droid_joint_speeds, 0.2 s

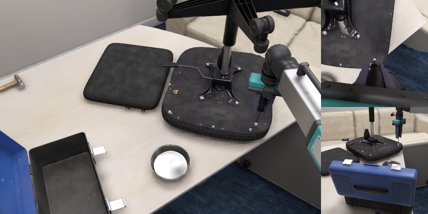R joints 24 88 173 0 -88 -154, 683 -280 153, 0 0 -100, -76 -65 0, 32. Torso joints 685. Camera 239 413 1070, 56 -33 -76, -54 -84 -3

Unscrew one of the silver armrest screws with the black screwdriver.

[0.00, 0.02, -0.004, 0.00, -0.02, -0.62, 1.00, 0.000]
